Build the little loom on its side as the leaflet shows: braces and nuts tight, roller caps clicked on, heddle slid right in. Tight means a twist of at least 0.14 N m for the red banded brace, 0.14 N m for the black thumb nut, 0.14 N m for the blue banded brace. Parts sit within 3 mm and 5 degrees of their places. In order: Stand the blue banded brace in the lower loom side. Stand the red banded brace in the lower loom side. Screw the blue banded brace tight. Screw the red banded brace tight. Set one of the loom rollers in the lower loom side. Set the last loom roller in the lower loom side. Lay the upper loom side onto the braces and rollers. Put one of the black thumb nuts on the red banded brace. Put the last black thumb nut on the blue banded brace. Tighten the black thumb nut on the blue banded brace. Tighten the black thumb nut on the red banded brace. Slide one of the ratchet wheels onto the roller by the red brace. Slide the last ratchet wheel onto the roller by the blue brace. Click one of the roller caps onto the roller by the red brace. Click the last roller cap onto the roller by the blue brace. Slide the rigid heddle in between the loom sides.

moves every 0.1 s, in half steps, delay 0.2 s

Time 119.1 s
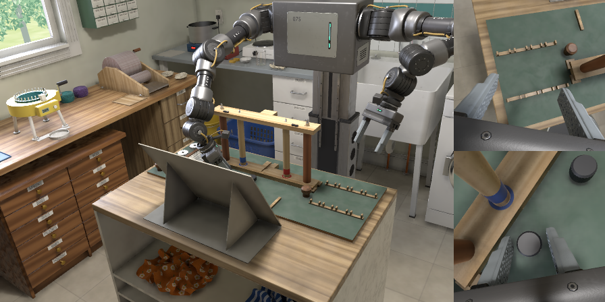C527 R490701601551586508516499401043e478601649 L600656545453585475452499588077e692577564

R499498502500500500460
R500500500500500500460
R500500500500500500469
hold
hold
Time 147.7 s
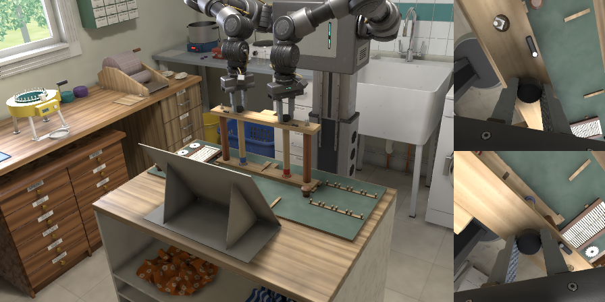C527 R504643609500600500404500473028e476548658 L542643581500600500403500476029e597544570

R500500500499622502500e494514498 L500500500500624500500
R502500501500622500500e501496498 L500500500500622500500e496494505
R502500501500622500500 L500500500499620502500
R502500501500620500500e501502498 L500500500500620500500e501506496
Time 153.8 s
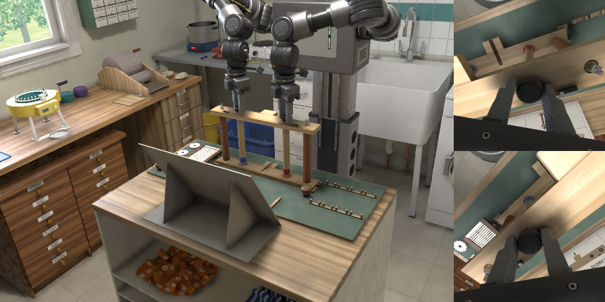C527 R504643609500600500541500409029e483539658 L542643581500600500539500408029e598553566

R502500501500524500500 L502500501500526500500
R502500501500568500500 L502500501500568500500
R500500500500604500500 L500500500500604500500e501476508
R500500500500620500500 L500500500500620500500
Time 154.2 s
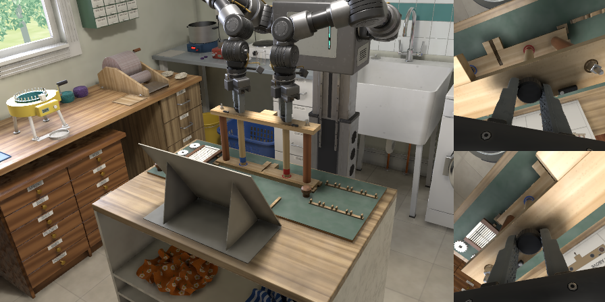C527 R504643609500600500537500407029e483539658 L542643581500600500534500406028e598553566

R500500500500622500500 L502500501500622500500
R500500500500622500500 L502500501500622500500
R500500500500622500500 L500500500500622500500e498476513
R502500501500622500500 L500500500500622500500
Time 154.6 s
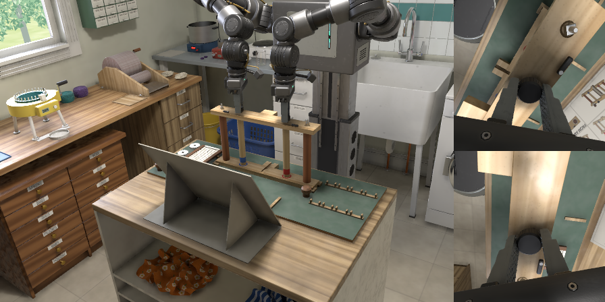C527 R504643609500600500464500407029e480543658 L542643581500600500461500408028e597549568

R502500501500622500500 L500500500500622500500
R500500500500620500500 L500500500500620500500e494478515
R500500500500620500500 L500500500500620500500
R500500500500622500500e491518499 L500500500500622500500
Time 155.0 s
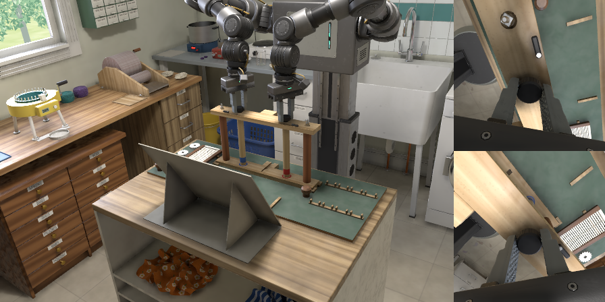C527 R504643609500600500407500463029e476548658 L542643581500600500406500467028e597545570

R500500500499622502500 L500500500500622500500
R500500500500622500500 L500500500500622500500e497490508
R500500500500622500500e500502500 L500500500500622500500
R500500500500622500500 L500500500500622500500e498498503
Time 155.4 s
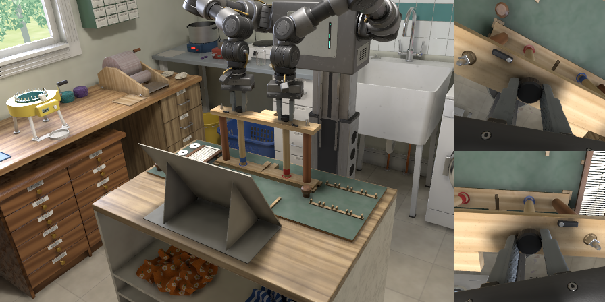C527 R504643609500600500410500543029e474552658 L542643581500600500411500546028e596541573

R502500501499622502500e504496498 L500500500499622502500e501502498
R500500500500622500500e503496500 L500500500499622502500
R500500500500620500500 L500500500500620500500e500504497
R500500500500622500500e503496500 L500500500499622502500
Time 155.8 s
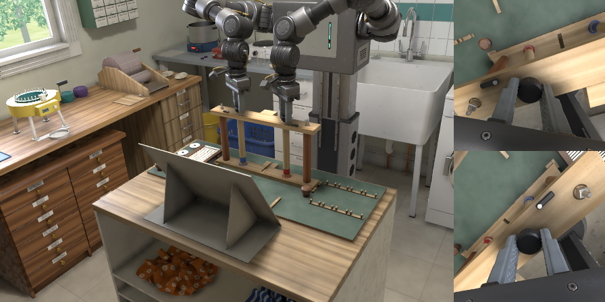C527 R504643609500600500471500596029e474553658 L542643581500600500474500597028e596540574

R500500500500620500500e501498498 L500500500499620502500e501506496
R500500500500622500500 L500500500500624500500
R502500501500624500500e500502500 L500500500500624500500e500502500
R500500500500622500500e502498501 L500500500500622500500e501502498
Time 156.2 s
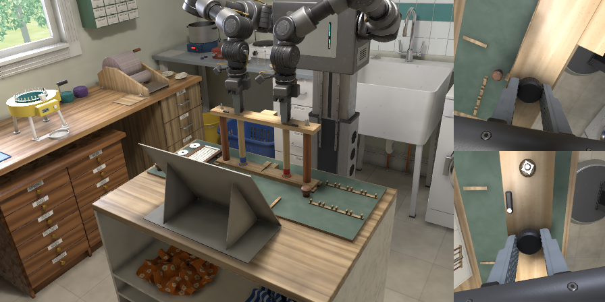C527 R504643609500600500549500587029e474552658 L542643581500600500552500585028e595540574

R500502500500622500500 L500500500499622502500
R500502500500622500500e494508501 L500500500499622502500
R500500500500598500500e503494500 L500500500500598500500
R499500502500554500500 L500500500500554500500
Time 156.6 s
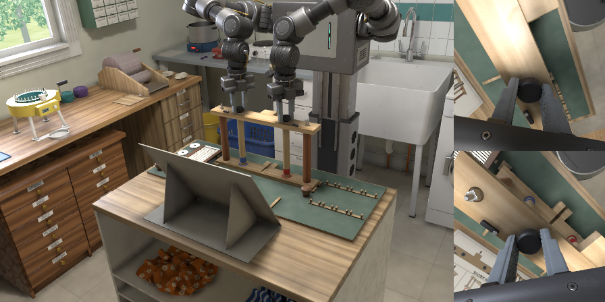C527 R504643609500600500597500523029e474553658 L542643581500600500598500519028e595540574

R502500501500518500500 L500500500
hold
hold
R500500500500500500527 L500500500500500500528
